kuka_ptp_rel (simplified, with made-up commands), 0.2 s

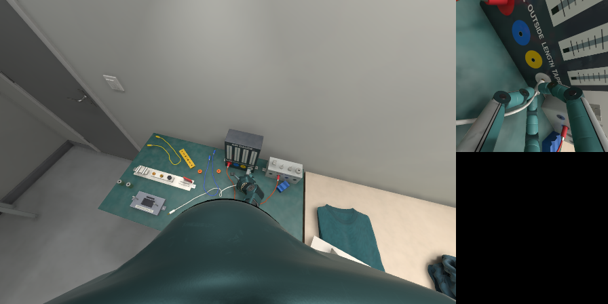R joints 31 0 75 41 -59 14, 492 -162 855, 74 -33 -58, -2 -88 48, 7, tips 0 -4 151, 18 11 151, -8 5 150. Torso joints 830. Base. Camera 99 -4 1713, 55 -4 -83, -7 -100 0

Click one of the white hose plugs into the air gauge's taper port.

PTP_REL {A1 -0.04, A2 1.13, A3 -1.16, A4 -0.03, A5 -0.01, A6 0.07}
GRIP(0.0)
SET_thumb({thumb_x 0.0, thumb_y 3.2, thumb_z -2.0})
SET_index({index_x -3.3, index_y -1.7, index_z -1.7})
SET_middle({middle_x 3.5, middle_y -2.6, middle_z -2.0})
